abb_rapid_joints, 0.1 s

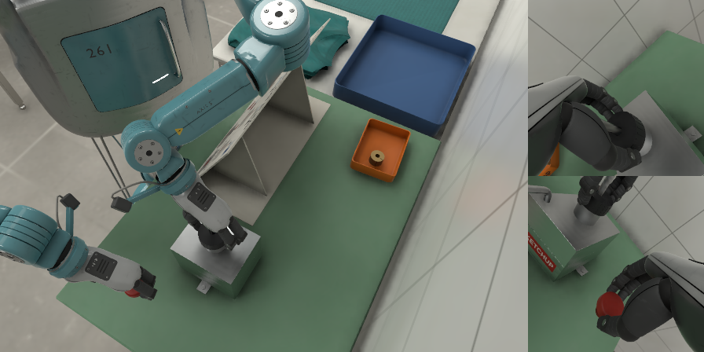R joints 48 43 -52 101 59 -61 1, 497 -166 112, 0 0 -100, 72 70 0, 31, tips 15 25 124, 24 71 125, 6 71 125. L joints 89 3 -101 85 54 -97 119, 496 4 157, -1 1 -100, -83 -56 1, 54, tips 16 -12 124, 23 -81 125, 7 -80 125. Torso joints 400. Base. Camera 798 -51 840, -46 24 -85, 48 88 -1
T_ROB_R: MoveAbsJ [47.9,42.7,-52.3,101.3,58.6,-61.3,1.2], vmax, fine, tool0;
T_ROB_R: g_MoveTo 30.5;
T_ROB_R: Set_thumb [14.7,25.5,124.0];
T_ROB_R: Set_index [23.7,70.8,125.3];
T_ROB_R: Set_middle [5.6,71.1,125.0];
T_ROB_L: MoveAbsJ [88.8,2.5,-100.6,85.0,54.0,-97.0,118.5], vmax, fine, tool0;
T_ROB_L: g_MoveTo 53.6;
T_ROB_L: Set_thumb [15.9,-11.8,124.4];
T_ROB_L: Set_index [23.3,-80.6,125.4];
T_ROB_L: Set_middle [6.8,-80.3,124.8];
Set_torso [399.5];
Set_base [0.0,0.0,0.0];

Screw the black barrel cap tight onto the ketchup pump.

T_ROB_R: MoveAbsJ [48.0,42.6,-52.3,101.2,58.6,-61.3,1.2], vmax, fine, tool0;
T_ROB_R: g_MoveTo 15.5;
T_ROB_R: Set_thumb [17.5,57.4,112.0];
T_ROB_R: Set_index [21.5,52.5,120.1];
T_ROB_R: Set_middle [5.6,54.5,119.0];
T_ROB_L: MoveAbsJ [88.8,4.1,-100.7,86.1,53.6,-96.8,118.6], vmax, fine, tool0;
T_ROB_L: g_MoveTo 54.5;
T_ROB_L: Set_thumb [16.5,-13.3,123.4];
T_ROB_L: Set_index [23.3,-85.0,125.4];
T_ROB_L: Set_middle [6.7,-84.8,124.8];
Set_base [0.0,0.1,0.0];
